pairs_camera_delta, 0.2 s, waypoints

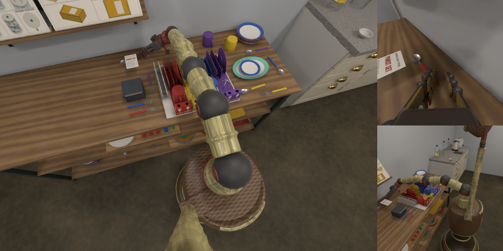R -316 -525 1099, -80 9 60, 24 -86 45, 28. Base. Camera 837, 0 -40 -92

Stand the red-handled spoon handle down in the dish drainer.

position x=+29 y=-10 z=+7 rotation rx=+0.0 ry=+0.1 rz=-0.1 | base forward=+0 left=+0 turn_left=+0.0
